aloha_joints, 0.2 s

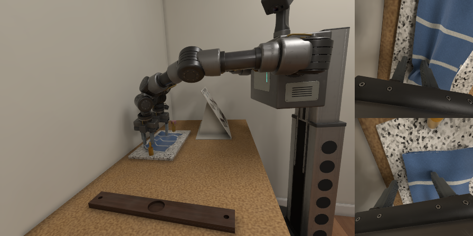R joints 95 -9 -131 44 -67 26 -113, 663 -92 38, 6 -12 -99, -98 16 -8, 74. L joints 94 -3 -129 44 -51 34 50, 687 69 39, 5 -19 -98, -98 16 -8, 30. Torso joints 689. Base. Camera 429 906 339, 12 -97 -21, -99 -11 -8
[1.643, -0.050, -2.245, 0.768, -0.894, 0.587, 0.867, 0.27, 1.656, -0.163, -2.281, 0.763, -1.161, 0.450, -1.980, 0.67, 0.689, 0.000, 0.000, 0.000]

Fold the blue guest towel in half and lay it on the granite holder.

[1.680, -0.027, -2.217, 0.824, -0.919, 0.572, 0.876, 0.27, 1.702, -0.148, -2.259, 0.805, -1.186, 0.456, -1.975, 0.67, 0.689, 0.000, 0.000, 0.000]
